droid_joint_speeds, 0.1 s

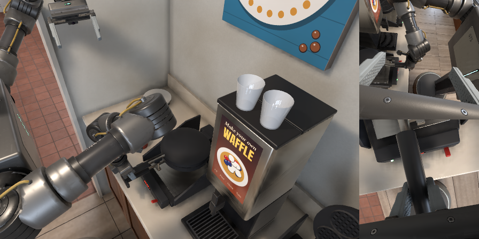R joints 104 -3 -121 127 -66 -21 37, 403 -60 1041, 28 0 -96, 0 -100 0, 26. L joints 124 47 -65 109 -63 54 -82, 375 132 1540, -9 -77 -64, -99 15 -4, 110. Torso joints 891. Camera 211 -661 1894, 42 61 -67, 83 -55 3

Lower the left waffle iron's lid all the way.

[-0.01, 0.01, -0.01, -0.02, 0.01, 0.00, -0.03, 0.80, 0.00, -0.01, -0.02, -0.03, -0.01, 0.00, -0.03, 0.00, -0.001]
